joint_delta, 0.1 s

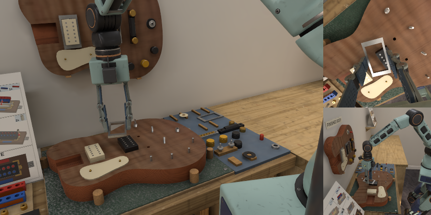R joints -45 37 -11 89 8 55 31, 466 332 118, 0 0 -100, 1 -100 0, 48. Torso joints 392. Base. Camera -209 281 412, 93 -11 -36, -13 -99 -5

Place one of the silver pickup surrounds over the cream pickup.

R464500521500485497492494 B500500500
